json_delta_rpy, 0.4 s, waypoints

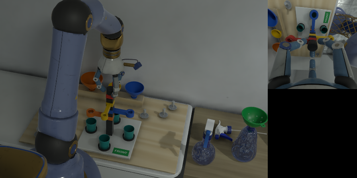R 447 -44 239, 0 0 -100, -91 42 0, 36, tips 0 -26 146, 23 13 147, -22 13 146. Base. Camera -650 -339 1140, 77 15 -62, 23 -97 5

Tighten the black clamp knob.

{"arm": {"position": {"x": -0.6, "y": 0.0, "z": -0.5}, "rotation": {"roll": 0.0, "pitch": -0.2, "yaw": 15.8}, "index": {"index_x": -0.1, "index_y": -0.1, "index_z": 0.0}, "middle": {"middle_x": -0.1, "middle_y": 0.1, "middle_z": 0.0}}}
